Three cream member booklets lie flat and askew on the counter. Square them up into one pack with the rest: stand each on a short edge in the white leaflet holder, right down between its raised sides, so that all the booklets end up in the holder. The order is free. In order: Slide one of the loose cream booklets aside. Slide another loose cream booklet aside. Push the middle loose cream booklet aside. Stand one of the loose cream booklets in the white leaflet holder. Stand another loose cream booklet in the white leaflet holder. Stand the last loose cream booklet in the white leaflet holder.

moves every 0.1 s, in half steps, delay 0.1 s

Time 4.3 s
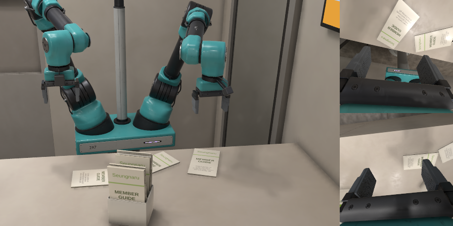C523 R410622567501600500597499523094 L537627561500600499403500477094

hold
R505508495 L500508500500494500500
R514520486 L500522500500488500500
R526538473500502500500 L500542498500476500500
R538556461500504500500 L498562498500462500500
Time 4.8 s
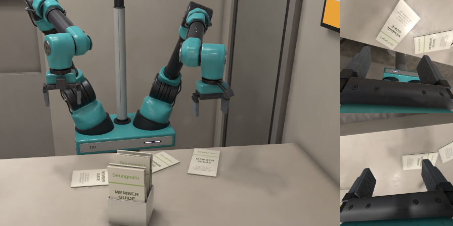C523 R412625564501600499597499523094 L537630561500600499405500470094

R548572449500504500500 L498580498502452500500
R552578445500504500500 L497586496502448500500
R554578444500504500500 L497588496500448500500
R552576447500504500500 L498584498500450500500
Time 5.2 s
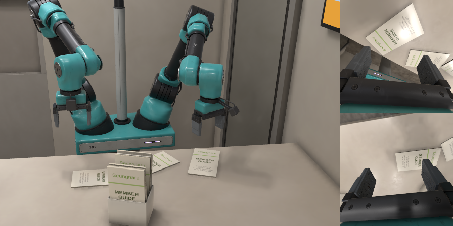C523 R422640553501600500598499520094 L537647560500600500421500438094

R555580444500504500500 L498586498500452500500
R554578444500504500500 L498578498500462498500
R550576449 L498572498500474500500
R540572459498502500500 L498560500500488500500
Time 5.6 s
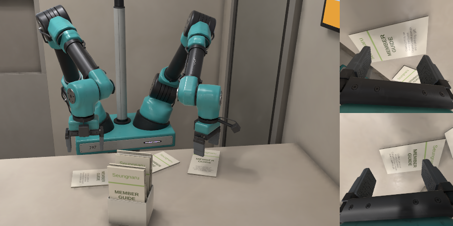C523 R434658541500600501599500517094 L536666560500600500445501416094

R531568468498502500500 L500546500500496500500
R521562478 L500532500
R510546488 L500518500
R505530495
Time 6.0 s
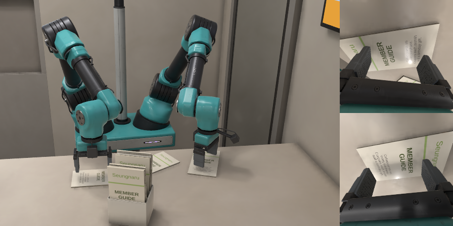C523 R440672535500600501599500516094 L536675560500600501448500414094

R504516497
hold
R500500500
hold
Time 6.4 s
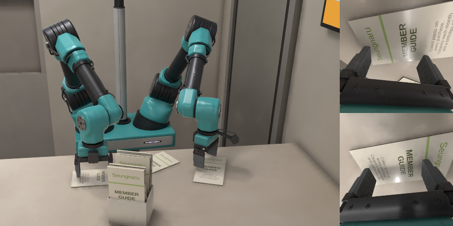C523 R440675534500600500599500516094 L536675560500600500448500414094

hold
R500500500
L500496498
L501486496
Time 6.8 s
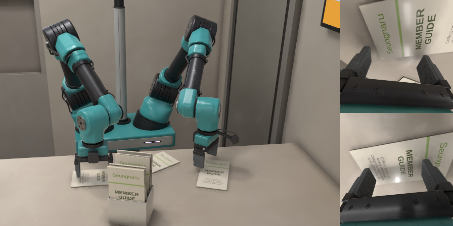C523 R440675534500600500599500516094 L536675560500600500448500414094

L504474487
R500500500500502500500 L509468470
L516472449
L523486429
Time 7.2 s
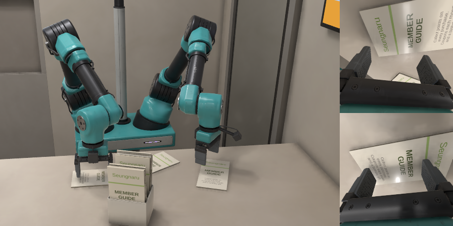C523 R440675534500600500599500515094 L537669555500600500448500414094

L524504427
L519522442
L511532460
L505530481498500498500
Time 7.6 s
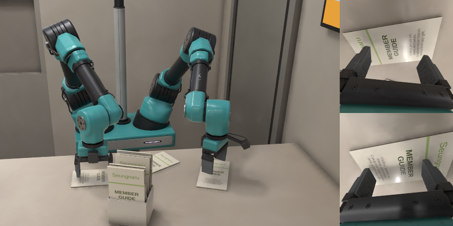C523 R440675534500600500599500515094 L542671542500600501448501414094

L503520493
hold
hold
hold
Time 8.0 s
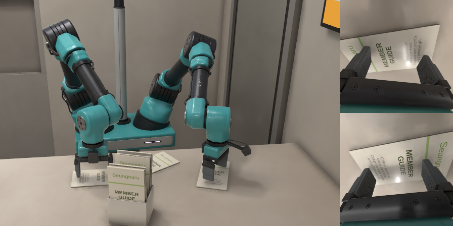C523 R440675534500600500599500515094 L542675540500600500448500414094

hold
R500506500 L500508500
R500516500 L500524500
R500522500 L500532500
R500518500 L500524500
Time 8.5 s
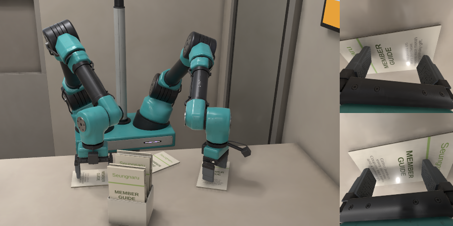C523 R440677534500600500599500515094 L542677540500600500448500414094

R498512502500498500500 L501514504500498500500
R497510505500492500500 L504514510502492500500
R495510509500486500500 L507510519502484500500
R492508512502476500500 L511510529502476500500
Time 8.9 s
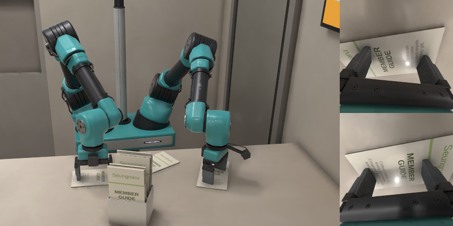C523 R440678535501600499598499518094 L542679541500600499450499413093

R490508516502468502500 L515510538502468500500
R491508518500464500500 L517510544502464500500
R491508518500464500500 L518510546502464500500
R489508518502464502500 L516510548502462500500
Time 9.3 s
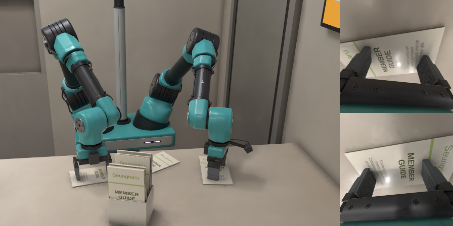C523 R438678538501600499593500538094 L545679548500600499470499405093

R489508518502462502500 L518510548502462500500
R489508520500462500500 L518510548502462500500
R491508522500462500500 L516510548502462500500
R491508522502462502500 L516510548502462500500
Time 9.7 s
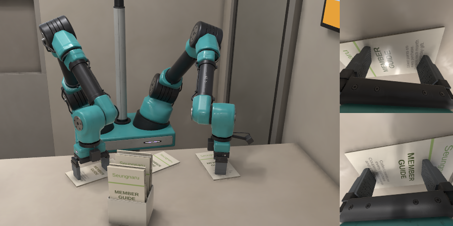C523 R436678541501600499579500561094 L549679557500600499497499400093

R491508520502462502500 L516510548502462500500
R489508520500462500500 L516510548502462500500
R491508522500462500500 L515510550502462500500
R491508522502462502500 L515510550502462500500
